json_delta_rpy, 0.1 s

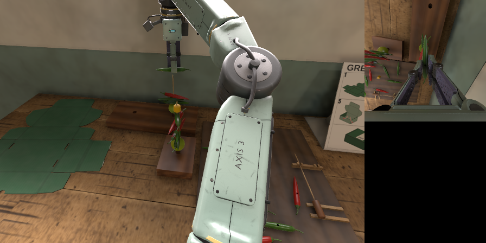R 816 126 1106, 0 -1 -100, 99 17 0, 12. Base. Camera 240 13 1357, 75 11 -65, 15 -99 0

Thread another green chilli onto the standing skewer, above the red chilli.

{"arm": {"position": {"x": -2.7, "y": 0.4, "z": -1.5}, "grip": 0.07}}
